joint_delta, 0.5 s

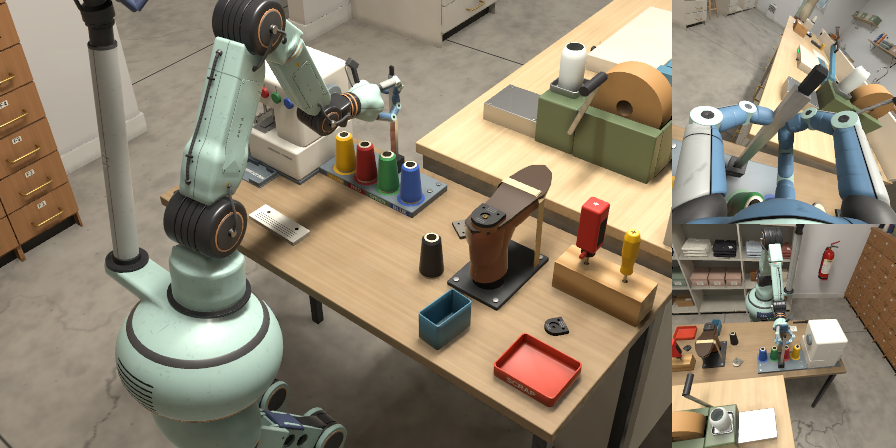R joints -9 16 129 15 -52 81, 581 48 1043, 97 -4 -23, -4 -100 2, 10, tips 0 -21 132, 6 7 130, -7 7 130. Torso joints 230. Base. Camera -688 -1047 2025, 53 56 -63, 68 -73 -7

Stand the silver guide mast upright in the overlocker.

R500522502496480506490t500521483i497483492m500485495 B500500500
